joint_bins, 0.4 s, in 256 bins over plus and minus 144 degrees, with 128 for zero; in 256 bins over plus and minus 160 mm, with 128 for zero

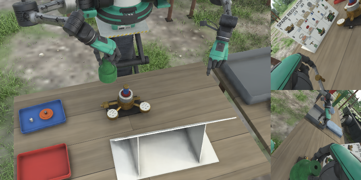R joints 116 61 -87 97 127 -80 -44, 471 -188 267, 1 0 -100, 12 99 0, 32, tips 15 22 124, 24 69 126, 6 68 125, -10 43 56, -22 42 51. L joints 71 77 -55 110 91 -63 -5, 504 288 142, -1 0 -100, -82 58 1, 43, tips 15 -8 125, 15 -85 125, 6 -45 63, -10 -43 56, -22 -42 51. Torso joints 229. Base. Camera 1217 -322 982, -61 21 -76, 28 96 4

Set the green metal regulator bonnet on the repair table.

124 143 129 139 127 128 125 45 128 128 128 128 128 128 128 128 128 128 128 128 128 128 128 128 128 128 128 128 128 128 73 128 128 128 128 128 128 128 128 128 128 128 128 128 128 128 128 128 128 128
